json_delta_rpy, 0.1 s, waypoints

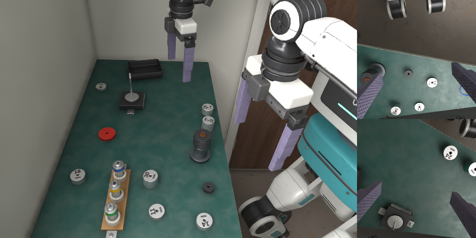R 394 -436 951, 0 0 -100, 0 100 0, 128. L 372 -32 1011, 0 0 -100, 0 100 0, 128. Base. Camera 681 281 1428, -28 -68 -67, -94 35 4

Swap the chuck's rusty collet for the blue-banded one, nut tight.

{"right": {"position": {"x": -1.0, "y": 0.2, "z": 0.8}, "rotation": {"roll": -0.1, "pitch": 0.0, "yaw": 0.0}}, "left": {"position": {"x": -1.3, "y": 0.1, "z": 0.5}, "rotation": {"roll": 0.0, "pitch": -0.1, "yaw": 0.0}}, "base": {"forward": 22.0, "left": -0.4, "turn_left": -0.9}}
